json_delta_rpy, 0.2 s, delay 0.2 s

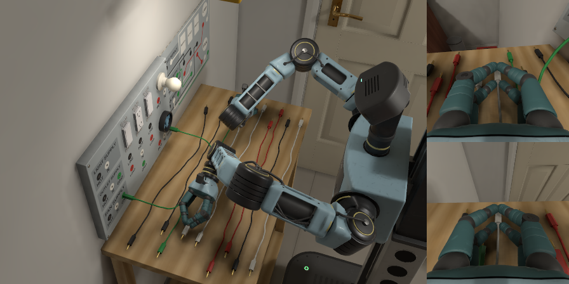R 487 -321 43, -1 -91 -41, -100 2 0, 0, tips 19 -6 131, 19 7 131, -19 9 131, -19 -9 132. L 499 243 44, 13 90 -41, 99 -14 0, 0, tips 19 5 131, 19 -7 131, -19 -9 131, -19 9 132. Base. Camera 174 963 1169, 23 -66 -71, -94 -33 0

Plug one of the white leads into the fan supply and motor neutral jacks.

{"right": {"position": {"x": -0.6, "y": 0.2, "z": 0.7}}}
